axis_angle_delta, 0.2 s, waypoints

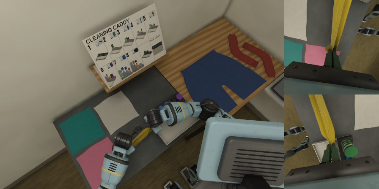R 516 44 187, 2 0 -100, 100 0 2, 4. L 513 228 188, 0 0 -100, -100 1 0, 2. Base. Camera 369 233 1210, 32 -24 -92, -60 -80 0

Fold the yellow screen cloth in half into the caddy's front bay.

right position: 0.0 -1.1 0.0; rotation: -1.00 0.02 0.05 0.1; gripper: 0.1
left position: 0.0 -1.0 0.0; rotation: 0.95 0.13 0.27 0.2; gripper: 0.0
base: 0.0 0.0 0.0
